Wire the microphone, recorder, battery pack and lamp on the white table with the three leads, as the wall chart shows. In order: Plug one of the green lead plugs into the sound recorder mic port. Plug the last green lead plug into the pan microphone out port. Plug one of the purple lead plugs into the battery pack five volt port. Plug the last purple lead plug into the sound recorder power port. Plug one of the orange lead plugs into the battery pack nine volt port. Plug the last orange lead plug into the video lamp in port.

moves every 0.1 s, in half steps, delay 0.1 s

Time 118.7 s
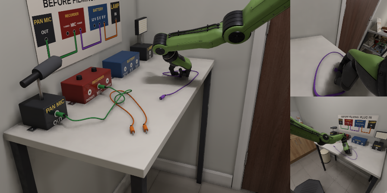C524 R538606535494591541599500514000t518535606i519554605m507544572r490540564e579544482

R516508500506500500500
R516510500506500500500i499502502r500501499
R516512500506502500500
hold
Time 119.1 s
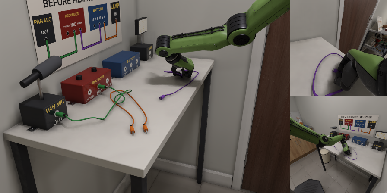C524 R540607535493589545599500514000t518534607i519554605m507544571r490541563e582546482

R508510502
hold
hold
hold
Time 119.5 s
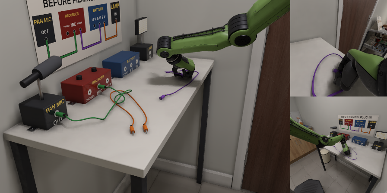C524 R541607535494589545599500514000t518534607i519553604m507544571r490541562e583546482

R506510500t499503498i499501503m500500499
R508514500500498498500r500500499
R506518500499498498500i499502503m499500500r500499500
R504520499t499502499i499504504m500500502r500499502
